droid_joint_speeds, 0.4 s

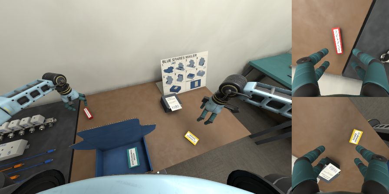R joints 107 80 -117 124 -94 79 73, 383 -317 995, 0 0 -100, -87 50 0, 73, tips 19 -44 131, 19 45 131, -19 44 131, -19 -44 131. L joints 66 68 -79 79 -97 77 136, 489 447 927, 0 0 -100, -56 83 0, 56, tips 19 36 131, 19 -36 131, -19 -37 131, -19 36 131. Torso joints 777. Base. Head 0 52. Camera 129 0 1471, 62 0 -79, 0 -100 0

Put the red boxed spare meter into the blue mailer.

[0.00, 0.00, 0.00, 0.00, 0.00, 0.00, 0.00, 0.35, 0.000, 0.000, 0.000, 0.000, 0.000, 0.000, 0.000, 0.000, 0.000, 0.000, 0.000, 0.000, -0.08, -0.03, -0.03, 0.01, -0.03, -0.10, 0.15, 0.56, 0.000, -0.013, 0.000, 0.000, 0.014, 0.001, 0.000, 0.013, 0.000, 0.000, -0.012, 0.000, 0.000, 0.000, 0.000, 0.000, 0.00, 0.00]
